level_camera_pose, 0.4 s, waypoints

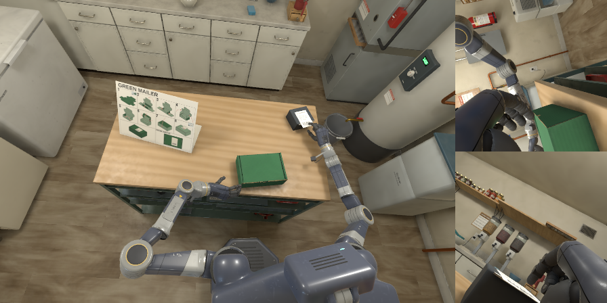R 571 1014 692, -28 50 82, -16 -87 47, 19, tips 15 23 125, 15 70 125, 6 44 74, -10 40 66, -21 39 59. L 99 980 324, 56 47 69, -78 0 63, 70, tips 15 -4 125, 21 -89 125, 4 -89 125, -12 -89 122, -27 -92 108. Base. Camera 1972, 8 89 45, 100 -9 0
R643754423472550582484413547019t500500500i500500500m500500500r500500500l500500500 L525745331556547569422500563070t500500500i500500500m500500500r500500500l500500500 B500500500

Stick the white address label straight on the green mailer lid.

R641754427473550582485413547019r499500500 L525745331556546569422500563070t501500500i500501500r500501500
